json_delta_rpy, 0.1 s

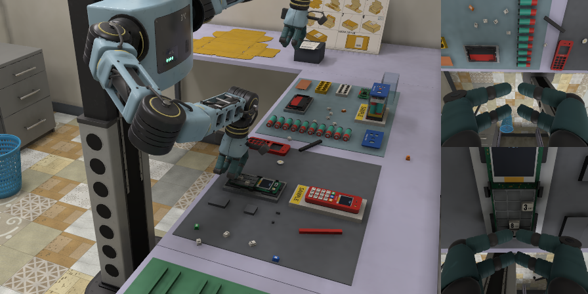R 320 -99 821, -12 0 -99, 0 -100 0, 2, tips 19 -9 110, 19 9 110, -19 7 108, -19 -7 108. L 350 338 1050, -12 0 -99, 0 -100 0, 7, tips 19 12 109, 19 -12 109, -19 -12 109, -19 12 109. Base. Camera 713 -1099 1492, -34 81 -48, 92 39 0

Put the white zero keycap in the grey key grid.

{"right": {"position": {"x": 0.4, "y": -0.9, "z": 2.1}, "grip": 0.06, "thumb": {"thumb_x": 0.0, "thumb_y": -1.9, "thumb_z": -0.6}, "index": {"index_x": 0.0, "index_y": 2.0, "index_z": 0.0}, "middle": {"middle_x": 0.0, "middle_y": 2.0, "middle_z": 0.0}, "ring": {"ring_x": 0.0, "ring_y": -2.0, "ring_z": 0.0}}}
